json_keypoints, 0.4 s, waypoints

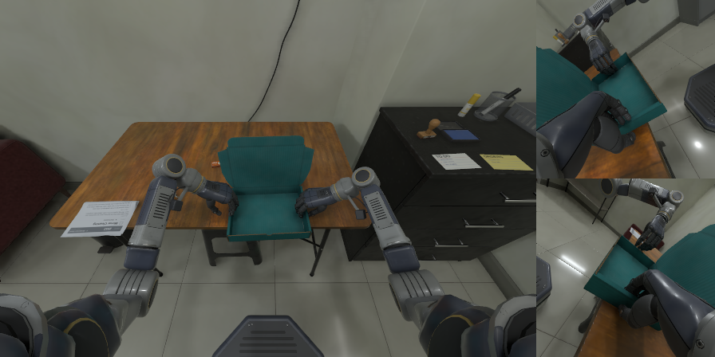R 486 -138 19, 0 24 -97, -1 97 24, 8, tips 15 40 122, 21 62 124, 4 63 125, -13 64 122, -28 65 109. L 471 150 61, -3 -2 -100, -9 100 -2, 22, tips 15 -28 124, 21 -65 125, 4 -65 125, -12 -66 121, -27 -68 109. Base. Head 0 48. Camera 108 -1 639, 67 0 -74, 0 -100 0
{"right": {"points": [485.5, -167.5, 135.9, 486.2, -151.8, 16.1, 486.1, -125.0, 22.8], "thumb": [15.3, 39.8, 121.7], "index": [20.8, 61.8, 124.4], "middle": [4.4, 63.1, 125.1], "ring": [-12.6, 63.7, 121.9], "little": [-27.7, 65.3, 109.0]}, "left": {"points": [475.3, 152.3, 180.6, 469.4, 170.9, 60.3, 473.1, 128.9, 61.1], "thumb": [14.6, -28.2, 124.3], "index": [20.9, -65.4, 125.4], "middle": [3.9, -65.3, 125.4], "ring": [-12.1, -65.6, 121.4], "little": [-27.5, -67.7, 108.7]}, "base": [0.0, 0.0, 0.000], "head": [0.001, 0.838]}

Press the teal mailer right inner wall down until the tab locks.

{"right": {"points": [486.2, -147.9, 135.1, 486.9, -146.5, 14.7, 486.9, -126.1, 16.7], "thumb": [17.3, 57.8, 114.7], "index": [20.3, 52.0, 120.7], "middle": [4.6, 58.0, 122.9], "ring": [-12.0, 57.0, 119.8], "little": [-27.4, 61.7, 108.2]}, "left": {"points": [477.3, 151.6, 170.5, 469.2, 175.3, 50.6, 473.6, 126.2, 50.7], "thumb": [14.8, -28.9, 123.9], "index": [20.9, -65.0, 125.7], "middle": [2.9, -79.3, 130.4], "ring": [-12.1, -66.0, 120.6], "little": [-27.4, -67.1, 108.7]}, "head": [-0.002, 0.839]}
